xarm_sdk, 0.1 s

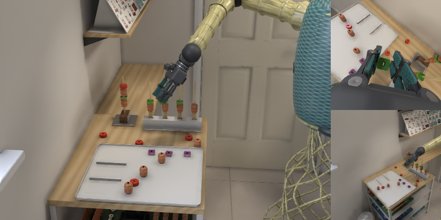R 748 -13 248, 52 35 -78, 55 -83 0, 33. Base. Camera 287 1757 1049, 22 -88 -43, -97 -24 0
arm.set_servo_cartesian([748.2, -13.3, 247.9, -179.7, -38.3, 33.3])
arm.set_gripper_position(248)
base.move(0.0, 0.0, 0.0)

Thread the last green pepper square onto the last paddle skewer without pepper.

arm.set_servo_cartesian([725.5, -60.4, 267.3, -180.0, -38.2, 26.8])
arm.set_gripper_position(174)
base.move(-0.1, 0.0, 0.0)
